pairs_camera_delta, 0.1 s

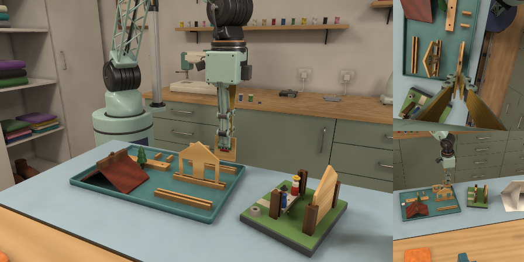R 82 22 775, 0 95 32, 41 -29 86, 4. Base. Camera 382, 0 -95 -32

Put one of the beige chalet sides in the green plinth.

position x=+1 y=-43 z=-20 rotation rx=+0.1 ry=+0.5 rz=+0.2 grip=-4 | base forward=+0 left=+0 turn_left=+0.0
